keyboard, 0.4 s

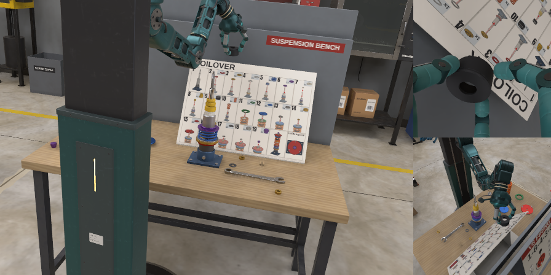R 129 273 1706, 14 95 29, -99 16 -5, 49, tips 0 -37 153, 21 12 149, -33 19 153. Base. Camera 692, 3 37 93, 100 -9 0

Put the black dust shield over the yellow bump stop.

> x15 B -67 0 0.0
